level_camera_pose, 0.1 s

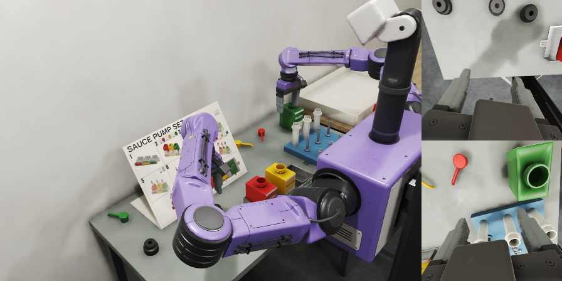R 270 769 1421, 0 100 -1, 79 0 61, 80. L -61 705 820, 0 100 0, 87 0 48, 68. Base. Camera 925, -4 54 84, 100 7 0
R568692605500600499579500561080 L485676455500600500587500548068 B500500500

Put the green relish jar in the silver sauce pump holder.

R573694620500600500580500560080
